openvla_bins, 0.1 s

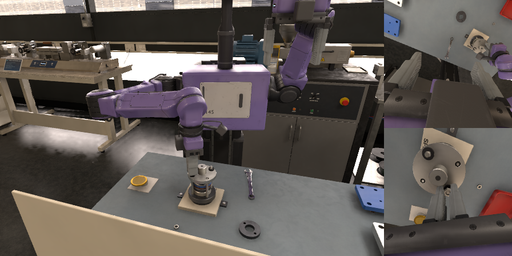R 0 126 749, 2 91 41, 20 40 -89, 12. L 220 -153 546, 2 91 41, -100 -1 7, 94. Base. Camera 557, -2 -91 -41

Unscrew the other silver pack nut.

128 128 128 128 128 128 60 128 128 128 128 128 128 255 128 128 128
